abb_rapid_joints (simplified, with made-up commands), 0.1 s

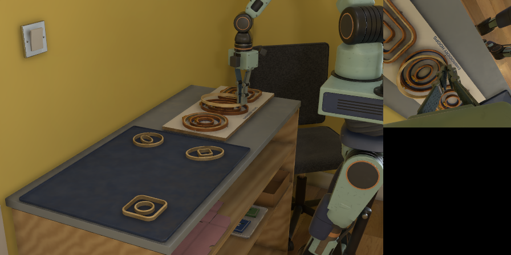R joints 50 49 36 110 -46 37 -52, 448 -169 74, -2 1 -100, -92 38 2, 5. Torso joints 434. Base. Camera -189 1521 693, 41 -83 -38, -89 -45 0
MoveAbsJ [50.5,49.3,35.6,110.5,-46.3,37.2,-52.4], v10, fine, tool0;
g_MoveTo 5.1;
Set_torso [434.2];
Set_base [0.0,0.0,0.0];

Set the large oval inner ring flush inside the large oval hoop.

MoveAbsJ [49.9,50.7,34.2,109.4,-47.3,36.6,-52.3], v150, fine, tool0;
g_MoveTo 0.0;
